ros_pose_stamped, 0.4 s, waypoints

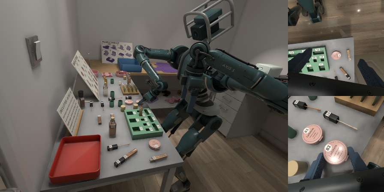R 363 -82 817, 44 -46 -77, -72 -69 0, 55. L 309 330 1037, 0 0 -100, 34 94 0, 110. Base. Camera 668 782 1305, -31 -84 -43, -95 30 11
right_pose: {position: {x: 0.3626, y: -0.0824, z: 0.8171}, orientation: {x: 0.866, y: -0.369, z: 0.310, w: 0.133}}
right_gripper: {position: 0.0549}
left_pose: {position: {x: 0.3095, y: 0.3303, z: 1.0375}, orientation: {x: 0.174, y: 0.985, z: -0.001, w: 0.000}}
left_gripper: {position: 0.1100}
base: {forward: 0.0000, left: 0.0000, turn_left: 0.000}

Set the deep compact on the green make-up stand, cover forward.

right_pose: {position: {x: 0.3624, y: -0.0790, z: 0.8417}, orientation: {x: 0.858, y: -0.396, z: 0.299, w: 0.129}}
right_gripper: {position: 0.0451}
left_pose: {position: {x: 0.3096, y: 0.3303, z: 1.0375}, orientation: {x: 0.173, y: 0.985, z: 0.000, w: 0.000}}
